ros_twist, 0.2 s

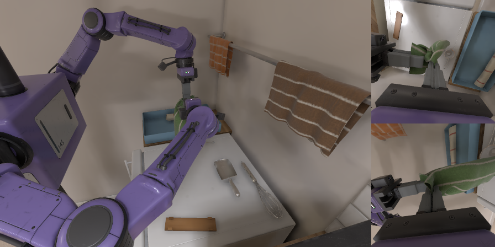R 557 46 318, -1 97 -25, 0 -25 -97, 7. L 565 87 334, 0 -17 -98, 0 98 -17, 3. Base. Camera 430 -536 644, 16 81 -57, 98 -22 -2

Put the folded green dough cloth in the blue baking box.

right_twist: {linear: {x: 0.000, y: 0.000, z: 0.000}, angular: {x: 0.00, y: 0.00, z: 0.00}}
right_gripper: {position: 0.006}
left_twist: {linear: {x: 0.000, y: 0.000, z: 0.000}, angular: {x: 0.00, y: 0.00, z: 0.00}}
left_gripper: {position: 0.018}
cmd_vel: {linear: {x: 0.000, y: 0.000}, angular: {z: 0.00}}
